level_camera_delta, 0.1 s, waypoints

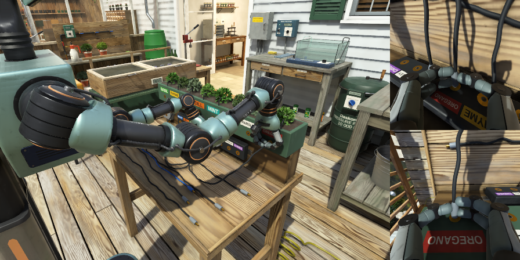R 255 459 726, 10 99 9, -67 0 74, 4, tips 0 -12 130, 12 8 131, -12 10 131. L 58 578 965, 48 86 -19, -55 46 70, 5, tips 0 12 130, 12 -9 131, -12 -11 132. Base. Camera 629, -1 47 89, 100 3 0

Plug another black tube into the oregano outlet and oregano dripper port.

R510499508500500500496t500524481i500480486m500478485 L510500508499501500495t500475479i500520486m500524483 B500500500
